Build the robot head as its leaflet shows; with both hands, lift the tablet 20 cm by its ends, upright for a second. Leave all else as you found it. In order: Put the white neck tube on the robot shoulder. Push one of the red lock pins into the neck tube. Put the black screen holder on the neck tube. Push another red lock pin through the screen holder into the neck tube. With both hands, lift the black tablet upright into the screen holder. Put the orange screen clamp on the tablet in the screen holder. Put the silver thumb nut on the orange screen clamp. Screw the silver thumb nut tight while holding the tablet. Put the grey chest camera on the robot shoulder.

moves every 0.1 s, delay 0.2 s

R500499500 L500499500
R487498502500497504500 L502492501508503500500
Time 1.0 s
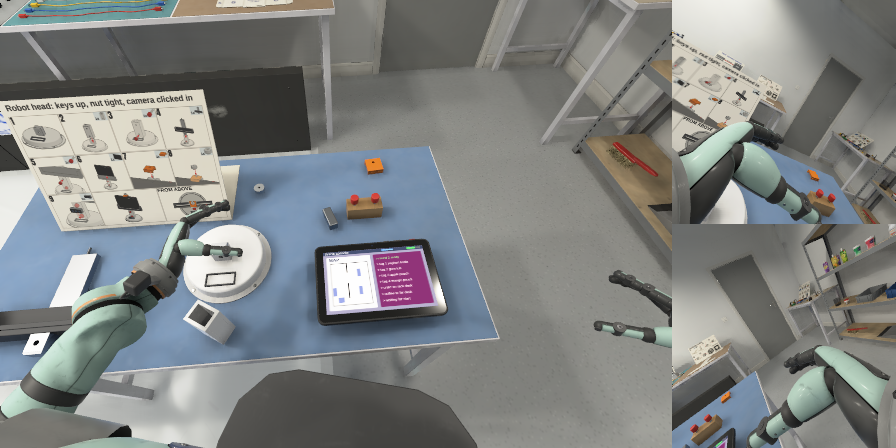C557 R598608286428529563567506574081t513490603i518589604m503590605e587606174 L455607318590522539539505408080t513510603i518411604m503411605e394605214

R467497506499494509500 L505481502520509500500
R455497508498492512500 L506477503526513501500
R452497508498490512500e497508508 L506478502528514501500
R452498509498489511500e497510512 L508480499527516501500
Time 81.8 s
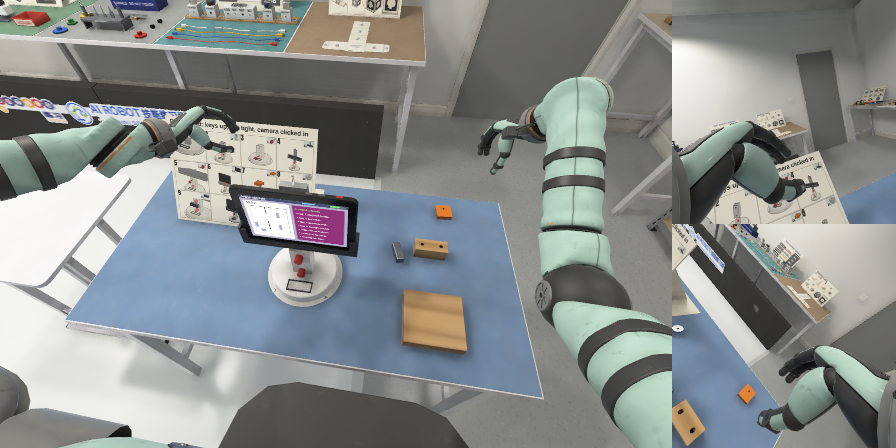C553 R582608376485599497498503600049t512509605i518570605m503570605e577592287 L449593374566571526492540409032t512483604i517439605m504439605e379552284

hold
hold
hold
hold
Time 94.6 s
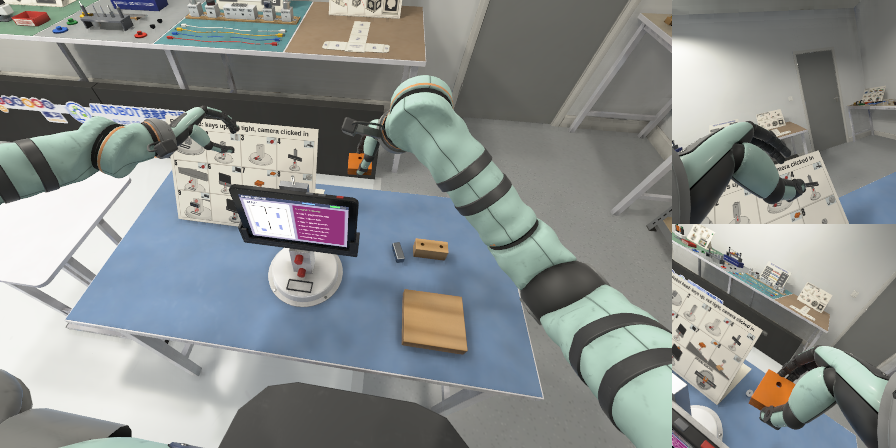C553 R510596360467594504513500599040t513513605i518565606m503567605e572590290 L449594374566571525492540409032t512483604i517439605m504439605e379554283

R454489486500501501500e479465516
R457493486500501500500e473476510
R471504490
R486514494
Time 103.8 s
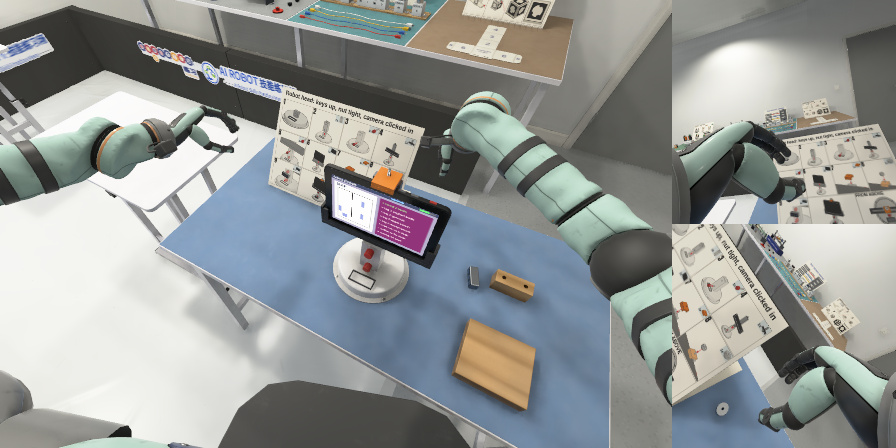C553 R561619381500600500521500598045t513511605i518568605m503568605e588578290 L449595373566571525492540409032t512483604i517439605m504439605e378554282

R501518498e500526502 L502517498e499522502
R501517498500500500500e500525503 L501517498e499522502
R501518498e499526503 L501518498500500500500e499523502
R500518499e500526503 L501517498e499521502
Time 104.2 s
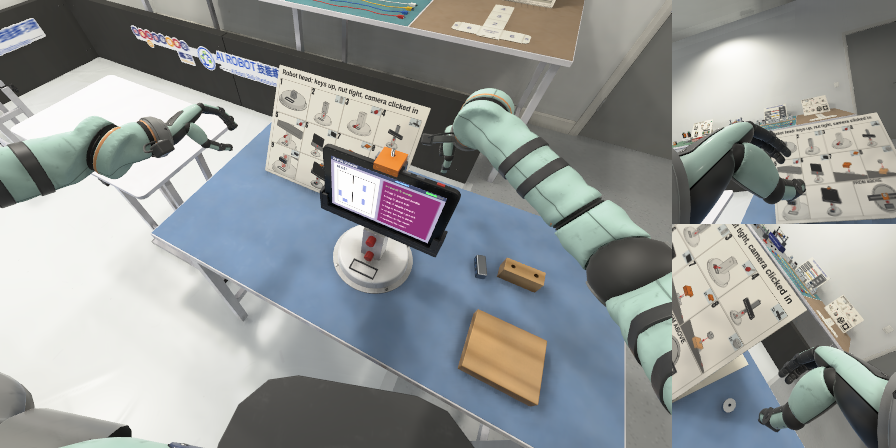C555 R561620377500600500521500598045t513511605i518568605m503568605e588581286 L448595369566571525492540409032t512483604i517439605m504439605e377555278

R501518499e500526504 L501517499e499521502
R501517499e501526504 L501517499e499521502
R500517499e501527504 L501517498e499522502
R501519498e500529504 L502518498e499524502
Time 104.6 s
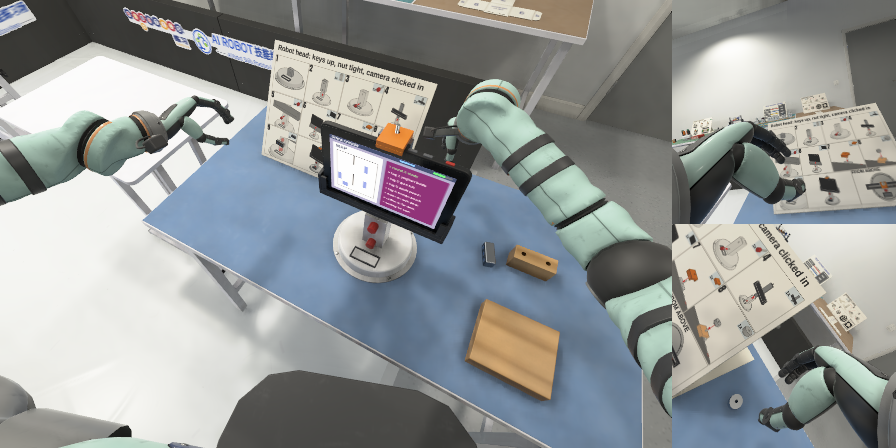C557 R560619373500600500521500598045t513511605i518568605m503568605e588584283 L447594365566571525492540409032t512483604i517439605m504439605e376555274

R501520498e499529503 L502519498e499524503
R500517499e499527504 L501517498500500500500e499522502
R500516499e499527504 L501516498e499521502
R501515499e499528504 L501515498e499520502
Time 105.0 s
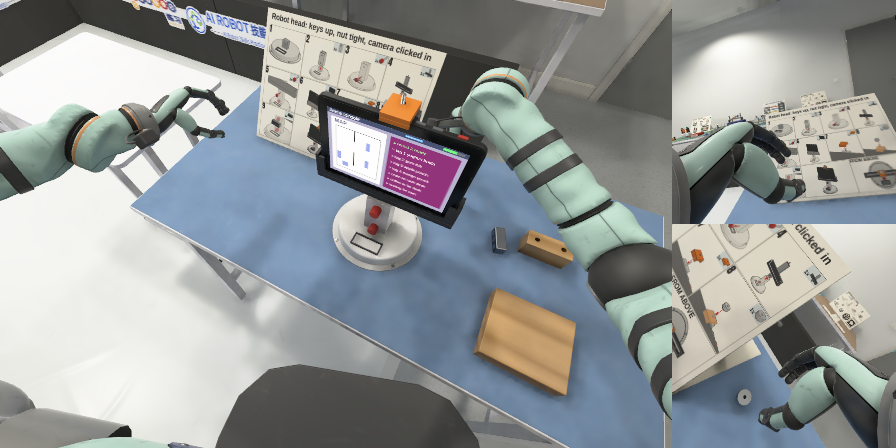C559 R559618368500600500521500598045t513511605i518568605m503568605e587586279 L447593360566571525492539408032t512483604i517439605m504439605e374555269

R501514498e499529505 L501514498e499520502
R501510498e498529506 L501510498e498517502
R501504499e496521505 L501504498501500500500e499511502
R500498499e495509502 L501499498
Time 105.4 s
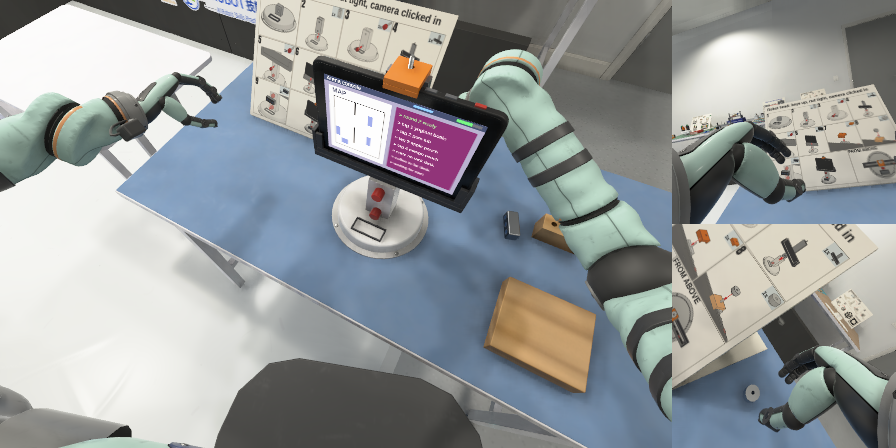C562 R558614362500600500521500598045t513511605i518568605m503568605e587588275 L446589354566571525492539408032t512483604i517439605m504439605e372553264

R500496498501500500500
hold
hold
hold
